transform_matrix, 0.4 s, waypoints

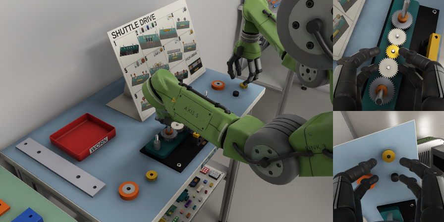R 384 -374 932, 0 0 -100, -97 26 0, 40, tips 18 -28 146, 18 28 147, -18 28 147, -18 -28 147. L 436 -22 930, 16 -58 -80, -97 -26 -1, 31, tips 18 25 146, 18 -22 145, -18 -26 146, -18 27 146. Base. Camera 37 637 1530, 45 -67 -59, -82 -57 2
right matrix: -0.257 -0.966 0.002 0.384 -0.966 0.257 0.004 -0.374 -0.004 -0.001 -1.000 0.932; gripper: 0.040; thumb: 0.018 -0.028 0.146; index: 0.018 0.028 0.147; middle: -0.018 0.028 0.147; ring: -0.018 -0.028 0.147
left matrix: 0.200 -0.966 0.162 0.436 -0.771 -0.258 -0.583 -0.022 0.605 -0.008 -0.796 0.930; gripper: 0.031; thumb: 0.018 0.025 0.146; index: 0.018 -0.022 0.145; middle: -0.018 -0.026 0.146; ring: -0.018 0.027 0.146
base: 0.000 0.000 0.000

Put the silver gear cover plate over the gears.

right matrix: -0.257 -0.966 0.002 0.384 -0.966 0.257 0.004 -0.374 -0.005 -0.001 -1.000 0.932; thumb: 0.019 -0.028 0.146; ring: -0.018 -0.028 0.146
left matrix: 0.200 -0.966 0.162 0.436 -0.771 -0.257 -0.583 -0.022 0.605 -0.008 -0.796 0.930; gripper: 0.054; thumb: 0.018 0.035 0.147; index: 0.018 -0.035 0.146; middle: -0.018 -0.035 0.146; ring: -0.018 0.035 0.146
